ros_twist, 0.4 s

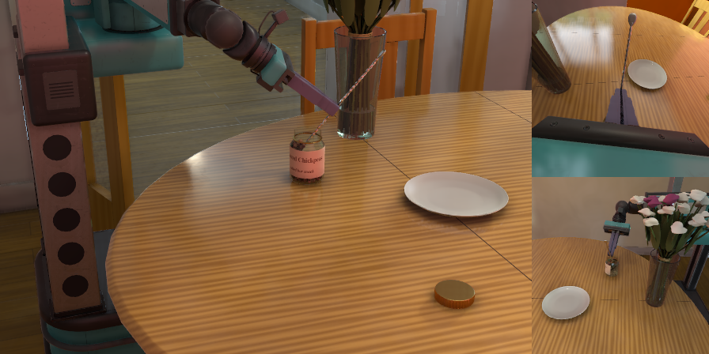R 347 -594 158, 76 -20 -61, -26 -97 0, 3. Camera -240 -1959 686, 28 86 -42, 95 -31 -1

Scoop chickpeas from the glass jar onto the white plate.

twist: {linear: {x: 0.009, y: -0.002, z: 0.004}, angular: {x: 0.02, y: 0.08, z: 0.00}}
gripper: {position: 0.000}
